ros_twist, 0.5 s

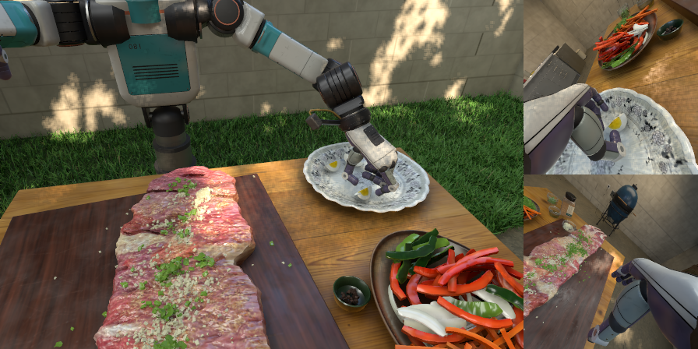R 587 -146 1111, 0 0 -100, 100 0 0, 93, tips 15 -10 122, 21 103 119, 4 105 123, -13 105 119, -28 101 98. L 526 418 823, 0 0 -100, -84 -55 0, 20, tips 16 -21 105, 17 -75 105, 6 -36 87, -9 -32 78, -18 -32 70. Camera 1031 99 1250, -81 16 -57, 20 98 0

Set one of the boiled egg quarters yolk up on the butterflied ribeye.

right_twist: {linear: {x: 0.000, y: 0.000, z: 0.000}, angular: {x: 0.00, y: 0.00, z: 0.00}}
right_gripper: {position: 0.093}
right_thumb: {thumb_x: 0.000, thumb_y: 0.000, thumb_z: 0.000}
right_index: {index_x: 0.000, index_y: 0.000, index_z: 0.000}
right_middle: {middle_x: 0.000, middle_y: 0.000, middle_z: 0.000}
right_ring: {ring_x: 0.000, ring_y: 0.000, ring_z: 0.000}
right_little: {little_x: 0.000, little_y: 0.000, little_z: 0.000}
left_twist: {linear: {x: 0.000, y: -0.001, z: -0.037}, angular: {x: 0.00, y: 0.00, z: 0.00}}
left_gripper: {position: 0.019}
left_thumb: {thumb_x: 0.000, thumb_y: -0.003, thumb_z: 0.000}
left_index: {index_x: 0.000, index_y: 0.003, index_z: 0.001}
left_middle: {middle_x: 0.000, middle_y: 0.000, middle_z: 0.000}
left_ring: {ring_x: 0.000, ring_y: 0.000, ring_z: 0.000}
left_little: {little_x: 0.000, little_y: 0.000, little_z: 0.000}
